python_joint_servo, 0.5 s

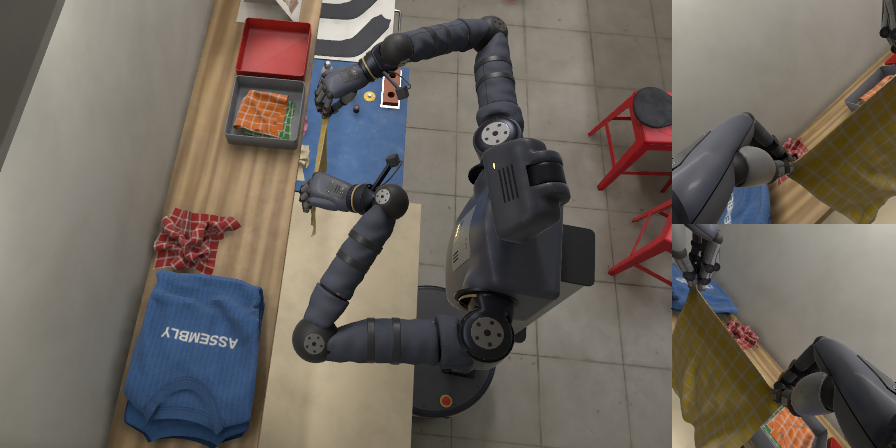R joints 63 83 -40 127 88 -51 15, 481 -256 638, 34 22 -91, 77 49 41, 0, tips 14 39 125, 18 51 125, 2 48 126, -13 46 122, -27 49 109. L joints 85 14 -64 126 35 -111 76, 467 -32 641, 40 -8 -91, -90 17 -41, 0, tips 13 -44 125, 17 -53 126, 3 -51 127, -12 -45 120, -27 -49 109. Torso joints 932. Base. Camera 326 510 1784, 6 -39 -92, -98 -19 1
right.servo_j([1.100, 1.456, -0.697, 2.220, 1.541, -0.882, 0.265])
right.gripper.move(0.000)
right.move_thumb(0.014, 0.039, 0.125)
right.move_index(0.018, 0.051, 0.125)
right.move_middle(0.002, 0.048, 0.126)
right.move_ring(-0.013, 0.046, 0.122)
right.move_little(-0.027, 0.049, 0.109)
left.servo_j([1.491, 0.236, -1.124, 2.199, 0.612, -1.943, 1.318])
left.gripper.move(0.000)
left.move_thumb(0.013, -0.044, 0.125)
left.move_index(0.017, -0.053, 0.126)
left.move_middle(0.003, -0.051, 0.127)
left.move_ring(-0.012, -0.045, 0.120)
left.move_little(-0.027, -0.049, 0.109)
torso.move(0.932)
base.move(0.000, 0.000, 0.000)

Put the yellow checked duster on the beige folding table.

right.servo_j([0.994, 1.524, -0.769, 2.262, 1.460, -0.715, 0.270])
right.move_thumb(0.018, 0.064, 0.115)
right.move_index(0.019, 0.037, 0.120)
right.move_middle(0.004, 0.040, 0.122)
left.servo_j([1.497, 0.287, -1.282, 2.242, 0.576, -1.863, 1.441])
left.move_thumb(0.018, -0.068, 0.115)
left.move_index(0.020, -0.036, 0.119)
left.move_middle(0.005, -0.041, 0.122)
left.move_ring(-0.012, -0.046, 0.121)
left.move_little(-0.027, -0.050, 0.109)
torso.move(0.930)
